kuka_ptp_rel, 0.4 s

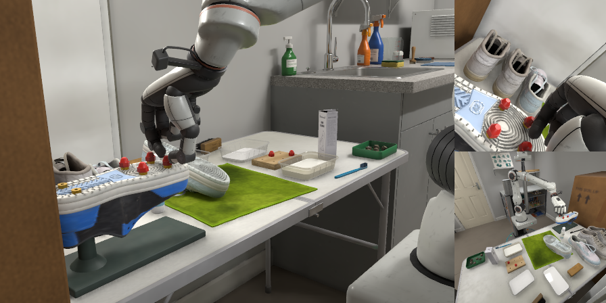R joints -44 -8 120 -61 56 61, 497 267 862, 11 -3 -99, 99 -11 11, 9, tips 25 45 154, 25 88 157, 9 63 100, -14 58 89, -31 56 79. Torso joints 282. Base. Camera -112 767 1072, 66 -71 -24, -74 -67 -3

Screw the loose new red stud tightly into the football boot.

PTP_REL {A1 9.43, A2 -4.31, A3 4.11, A4 28.56, A5 -21.36, A6 -36.43}
GRIP(9.1)
SET_middle({middle_x -0.9, middle_y -0.7, middle_z 2.0})
SET_ring({ring_x 0.1, ring_y 0.0, ring_z 1.6})
SET_little({little_x 0.0, little_y -0.3, little_z 1.6})
